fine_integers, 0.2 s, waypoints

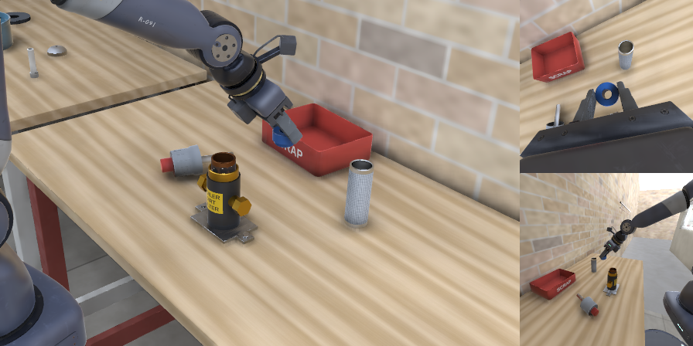R 533 -191 1036, 58 -22 -79, -38 -93 -2, 41. Base. Camera -315 -719 1509, 72 49 -49, 57 -82 2
53341,-19078,103562,28142,-5627,9781,4073,0,0,0

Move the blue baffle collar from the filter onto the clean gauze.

56473,-23223,103320,27792,-6444,9661,3462,-7,-6,-1
